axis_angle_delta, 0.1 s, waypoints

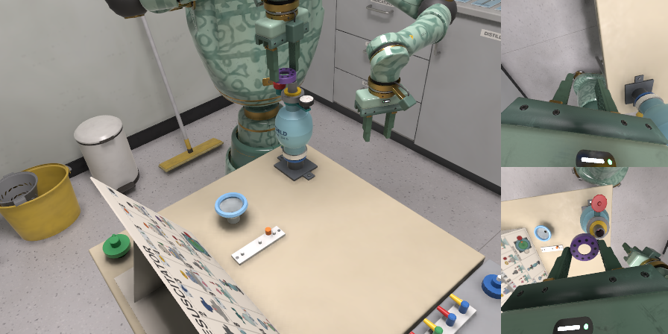R 430 -55 301, 0 -1 -100, -44 90 0, 51. L 482 159 103, 0 -1 -100, -13 -99 1, 41. Base. Camera 1212 -322 712, -76 16 -63, 28 95 -10

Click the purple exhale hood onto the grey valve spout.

right position: -0.3 3.3 -0.6; rotation: 0.87 -0.44 0.24 1.3; gripper: 4.1
left position: 0.0 0.0 0.0; rotation: 0.89 -0.19 -0.41 0.6; gripper: 4.2
base: 0.0 0.0 0.0
